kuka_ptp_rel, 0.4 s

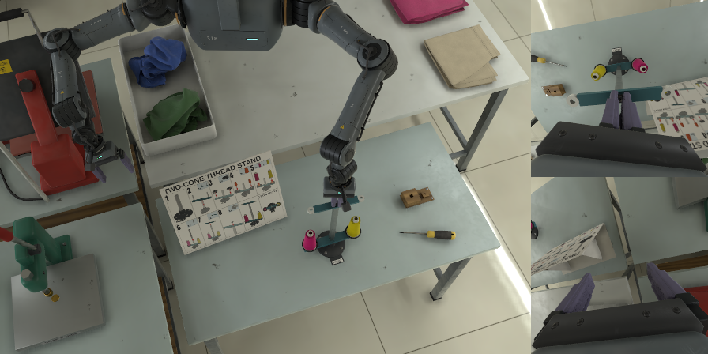R joints 59 71 -61 99 -75 1 -80, 484 -388 343, 17 28 -94, 27 -94 -23, 94. L joints 106 40 -127 78 -66 17 -51, 568 354 344, 0 -1 -100, 2 -100 1, 9. Torso joints 547. Base. Camera 1384 242 1899, -50 -7 -86, -6 100 -4

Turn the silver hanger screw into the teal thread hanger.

L: PTP_REL {A1 -0.40, A2 -0.33, A3 0.47, A4 -0.59, A5 -0.73, A6 -0.14, A7 -47.59}
L: GRIP(0.0)
